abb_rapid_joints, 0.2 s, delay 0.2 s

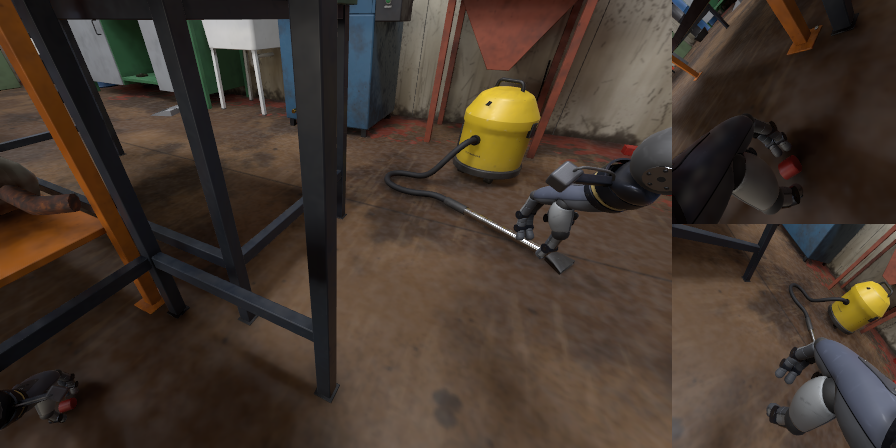R joints 129 71 -118 110 83 -64 38, 537 -344 421, 1 0 -100, 100 4 1, 32, tips 15 23 124, 24 71 126, 6 71 125, -10 41 66, -22 40 59. L joints 59 76 -112 72 12 -9 100, 450 615 21, 3 2 -100, -93 -37 -4, 43, tips 15 -18 124, 23 -76 125, 6 -76 125, -10 -40 66, -22 -39 60. Torso joints 10. Base. Head 0 35. Camera 138 0 739, 82 0 -57, 0 -100 0
T_ROB_R: MoveAbsJ [129.2,71.1,-117.6,109.9,82.5,-64.5,38.2], vmax, fine, tool0;
T_ROB_R: g_MoveTo 32.4;
T_ROB_R: Set_thumb [15.4,23.3,124.4];
T_ROB_R: Set_index [23.8,70.7,125.5];
T_ROB_R: Set_middle [6.3,70.7,124.9];
T_ROB_R: Set_ring [-9.8,40.7,65.6];
T_ROB_R: Set_little [-21.6,39.5,59.5];
T_ROB_L: MoveAbsJ [58.7,75.9,-111.7,71.9,11.8,-8.8,99.9], vmax, fine, tool0;
T_ROB_L: g_MoveTo 43.4;
T_ROB_L: Set_thumb [15.2,-17.6,124.4];
T_ROB_L: Set_index [23.5,-75.9,125.4];
T_ROB_L: Set_middle [6.0,-76.1,125.2];
T_ROB_L: Set_ring [-9.9,-40.2,66.3];
T_ROB_L: Set_little [-21.7,-39.1,59.9];
Set_torso [10.2];
Set_base [0.0,0.0,0.0];
Set_head [0.0,35.1];

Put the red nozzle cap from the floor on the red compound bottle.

T_ROB_R: g_MoveTo 32.6;
T_ROB_R: Set_thumb [15.5,24.0,124.5];
T_ROB_R: Set_index [23.7,70.7,125.5];
T_ROB_R: Set_little [-21.6,39.6,59.3];
T_ROB_L: MoveAbsJ [57.7,75.7,-110.8,71.5,11.2,-8.7,100.5], vmax, fine, tool0;
T_ROB_L: g_MoveTo 43.5;
T_ROB_L: Set_thumb [15.4,-17.5,124.4];
T_ROB_L: Set_index [23.5,-76.0,125.4];
T_ROB_L: Set_middle [6.1,-76.2,125.2];
T_ROB_L: Set_ring [-9.9,-40.2,66.5];
T_ROB_L: Set_little [-21.5,-39.1,60.0];
Set_head [0.1,35.1];
